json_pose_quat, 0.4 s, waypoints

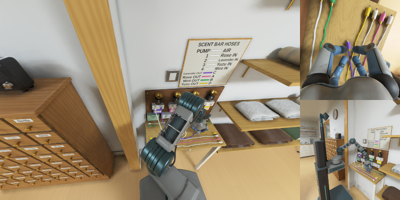R 459 -313 44, 2 -33 -95, -87 46 -18, 27, tips 0 -23 157, 23 0 157, 0 23 157, -23 0 157. Base. Camera 23 154 808, 75 -8 -66, -11 -99 0
{"arm": {"position": [0.459, -0.313, 0.044], "rotation": [0.074, 0.501, -0.850, 0.148], "gripper": 0.027, "thumb": [0.000, -0.023, 0.157], "index": [0.023, 0.000, 0.157], "middle": [0.000, 0.023, 0.157], "ring": [-0.023, 0.000, 0.157]}, "base": [0.000, 0.000, 0.000]}

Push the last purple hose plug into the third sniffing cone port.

{"arm": {"position": [0.464, -0.318, 0.029], "rotation": [0.095, 0.492, -0.859, 0.102], "thumb": [0.000, -0.024, 0.157], "middle": [0.000, 0.024, 0.157], "ring": [-0.024, 0.000, 0.157]}}
